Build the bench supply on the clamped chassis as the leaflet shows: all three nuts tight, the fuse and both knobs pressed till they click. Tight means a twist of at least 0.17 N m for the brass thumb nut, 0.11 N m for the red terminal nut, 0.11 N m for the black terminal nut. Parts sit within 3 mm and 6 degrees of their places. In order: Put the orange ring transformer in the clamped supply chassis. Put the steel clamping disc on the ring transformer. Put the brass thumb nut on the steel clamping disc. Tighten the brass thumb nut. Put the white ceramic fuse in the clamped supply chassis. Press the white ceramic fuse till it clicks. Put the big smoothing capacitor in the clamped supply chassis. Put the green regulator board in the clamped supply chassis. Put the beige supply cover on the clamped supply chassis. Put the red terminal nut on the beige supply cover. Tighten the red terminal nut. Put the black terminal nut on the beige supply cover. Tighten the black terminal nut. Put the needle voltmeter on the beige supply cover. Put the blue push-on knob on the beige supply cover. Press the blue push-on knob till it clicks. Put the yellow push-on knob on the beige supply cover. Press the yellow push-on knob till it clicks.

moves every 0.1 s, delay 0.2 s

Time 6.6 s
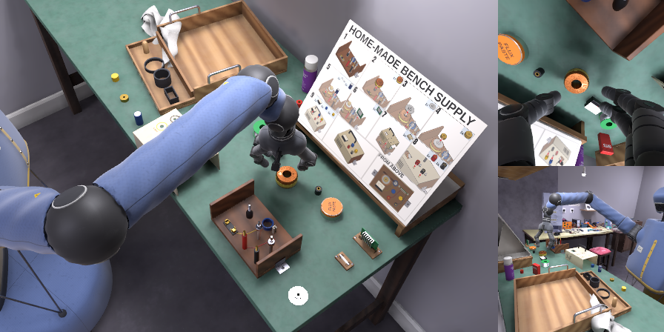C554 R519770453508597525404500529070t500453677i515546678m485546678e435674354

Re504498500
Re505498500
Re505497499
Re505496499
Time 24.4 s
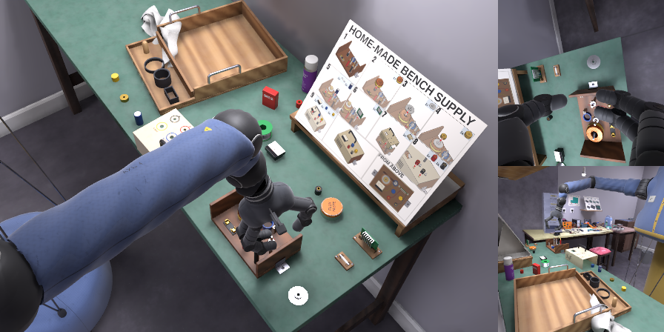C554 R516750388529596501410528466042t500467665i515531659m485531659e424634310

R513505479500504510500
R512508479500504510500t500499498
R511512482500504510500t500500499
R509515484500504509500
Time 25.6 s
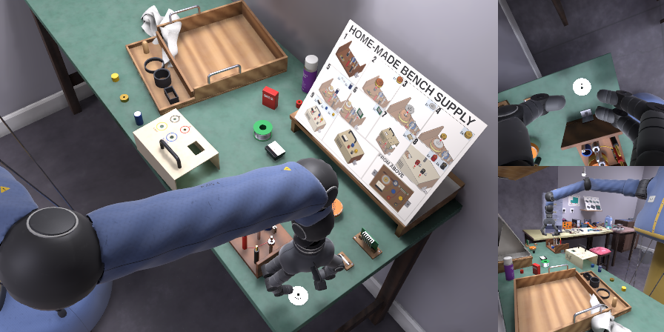C554 R526774372500600500402500478048t500464659i515534660m485535660e438642325

R499518500
R499513500
hold
R499500501
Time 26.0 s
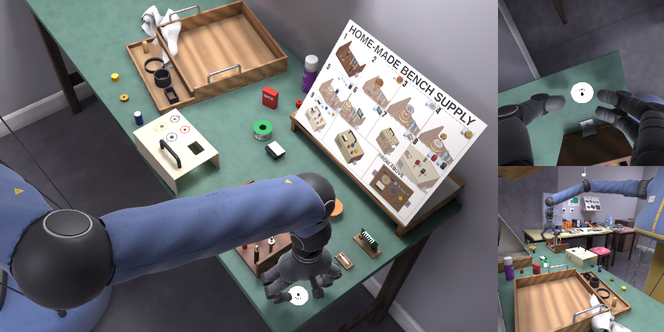C554 R526783372500600500403500478048t500464659i515534660m485535660e439646326

hold
R498498501
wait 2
R498508501501500500500
R498517500
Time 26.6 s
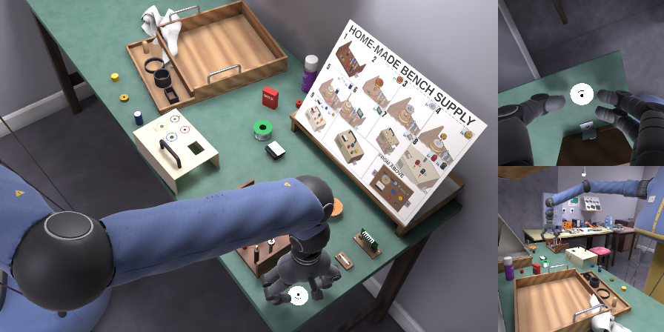C554 R525783372500600500403500478048t500464659i515534660m485535660e439647326

R498517500
R499510501
R499504501
hold
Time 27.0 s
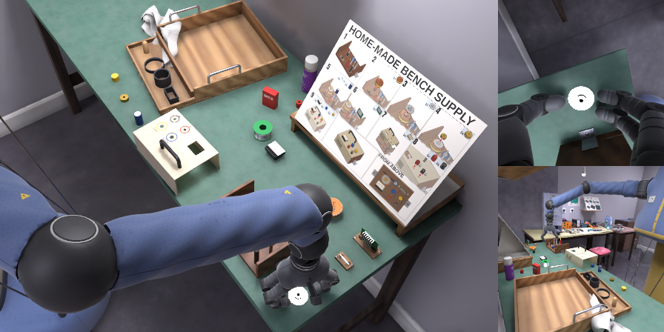C554 R525789372500600501403500478048t500464659i515534660m485535660e440650327

hold
Rt500504500i500496501m500495501
hold
Ri500496501
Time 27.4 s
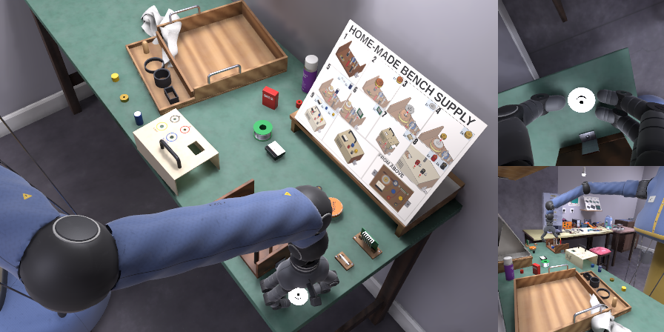C554 R525790372500600500403500478047t500464659i515534659m485534659e440651327

Rt500506500i500496501m500495501
R499500501i500495500m500495500
Rm500495500
Rt500498500i500500501m500500501
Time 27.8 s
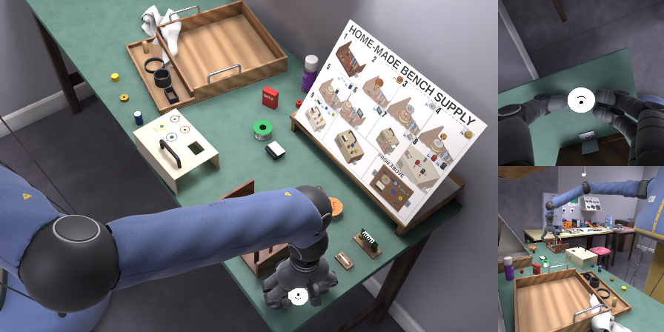C554 R525790371500600500403500478036t500470659i515529660m485528660e440651327

Rt500500499i500499500m500499500
Rt500502498i500498499m500498499
Rt500503499i500497499m500497499
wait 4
R499495501
R499489501
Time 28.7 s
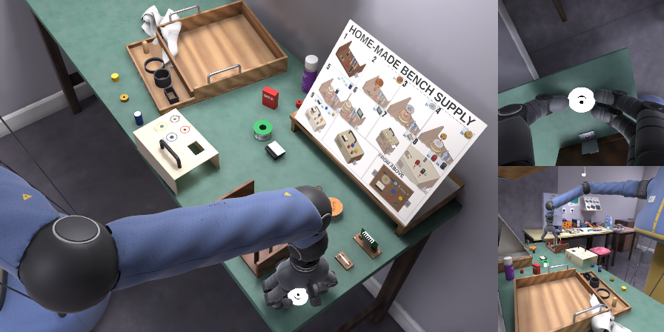C554 R525790372500600500403500478035t500470658i515528659m485527660e440651327

R499478500
R498468500
R498456500e496481496
R498450502500499499500e495476496
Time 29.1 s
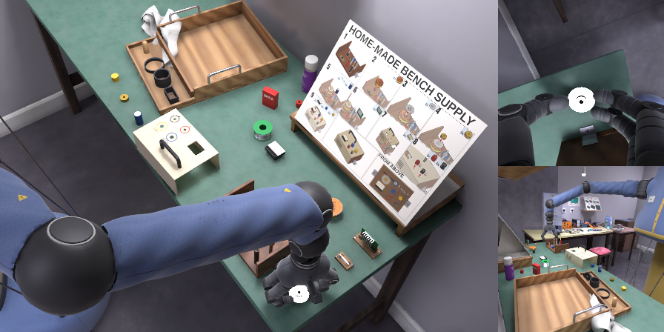C554 R525782371500600501403501478035t500470659i515528660m485527660e438647325

R494452509499497494500
R488460516498496488500
R481470527497494483500
R476479538497493481500
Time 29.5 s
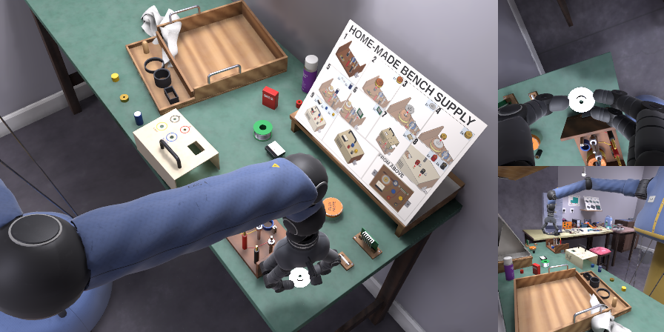C554 R523764375510600500404509474035t500470659i515528660m485527660e432637318

R472489546497491482500e490499489
R471495550498490486500e499499499
R471499550499489495500
R472501550499489504500
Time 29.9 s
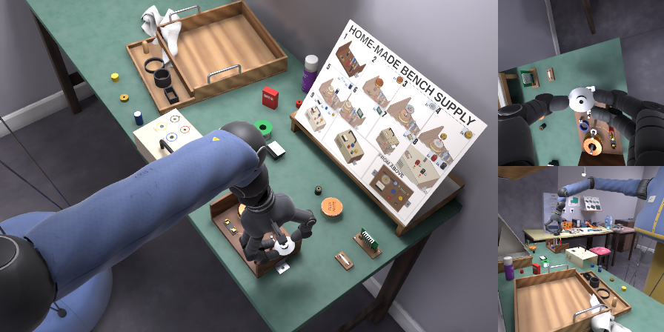C554 R515758390532595497412529463035t500470659i515528660m485527660e427636312

R475504548499489513500
R476506547500490519500e530494541
R480509540500492519500
R484513532499494517500
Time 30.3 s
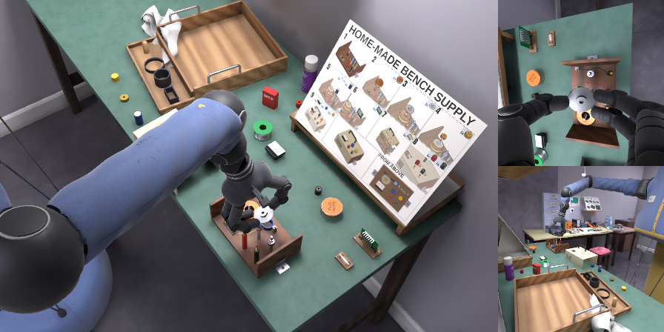C554 R504760410524597501416521450035t500470659i515528660m485527660e434635321

R489519521499495514500
R493521513500497510500
R496518505500498506500
R498513502
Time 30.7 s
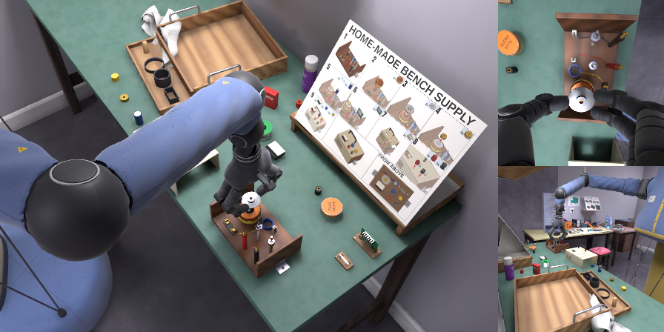C554 R498768423501600501418501442035t500470659i515528660m485527660e446636338

R499506501
hold
hold
hold
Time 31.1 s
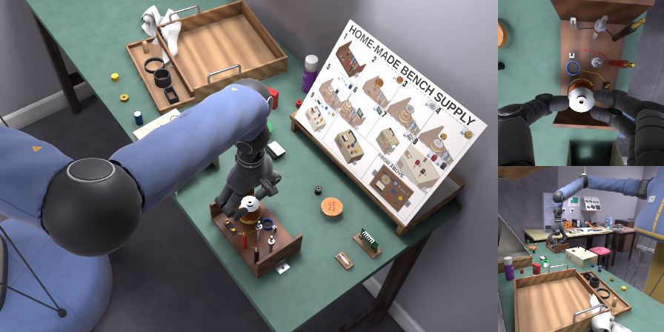C554 R497772423499600501419500441035t500470659i515528660m485527660e447638340

hold
R499500501500500499500
R498502502500500498500
R498502502
R499501501
R499501501
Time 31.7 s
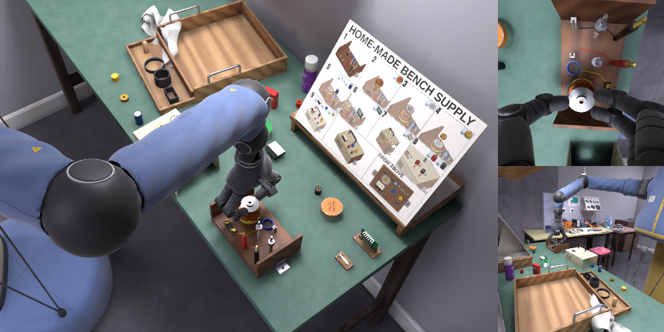C554 R497773423500600501419501441035t500470659i515528660m485527660e447639340

R499503501
R499505501
R499507500
R499508501
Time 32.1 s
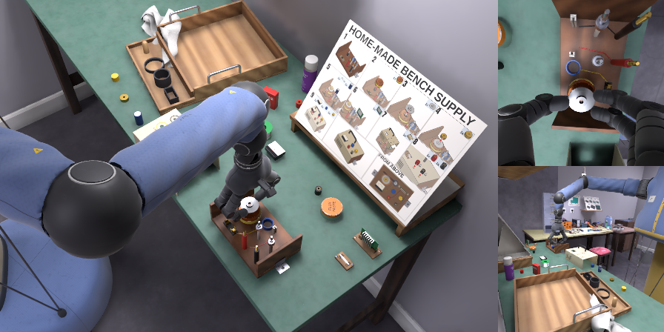C554 R497775423500600501419501441035t500470659i515528660m485527660e447640340

R499508501e503505505
R498505501
R498502501
hold
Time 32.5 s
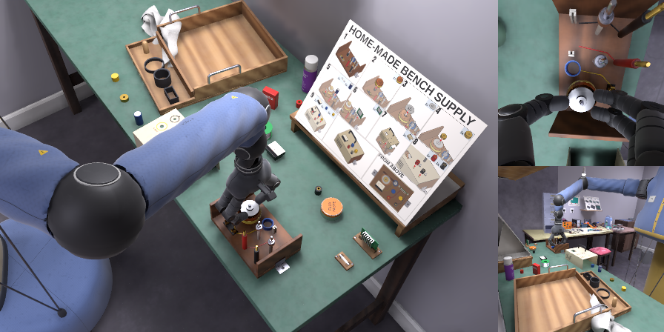C554 R497779423500600501419501441035t500470659i515528660m485527660e448641341

R499499500
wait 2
Ri500499500m500499500
Rt500501500
Rt500499500i500501500m500501500
Rt500497500i500502500m500502500
Rt500496500i500504500m500504500
Rt500496500i500505500m500505500
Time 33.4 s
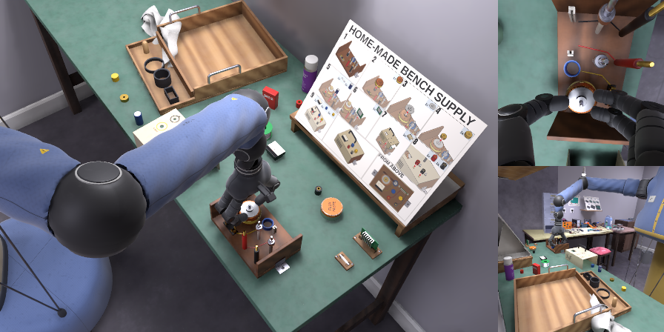C554 R497779423500600501419501441035t500470659i515528659m485527660e448642341

Rt500497500i500505500m500505500
hold
R499497501i500501500m500504501
R499486501m500501501
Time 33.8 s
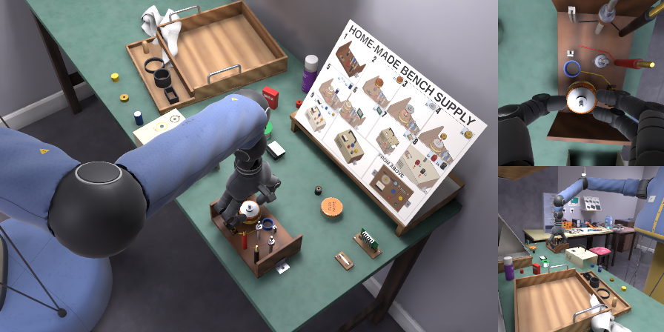C554 R497779423500600501419501441045t500465659i515533659m485532659e448642341

R499475501i500500501
R499471501
R498475500
R499484501
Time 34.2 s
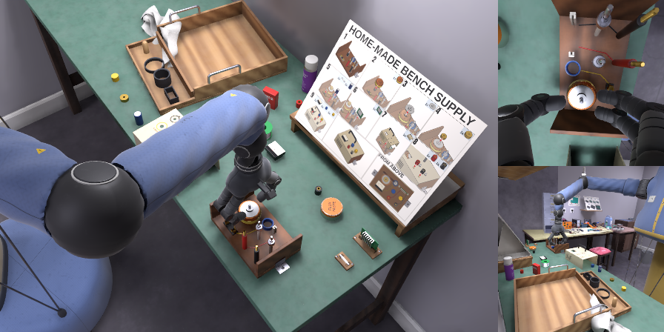C554 R497773423501600501419501441046t500465659i515534660m485533660e447638339

hold
hold
hold
hold
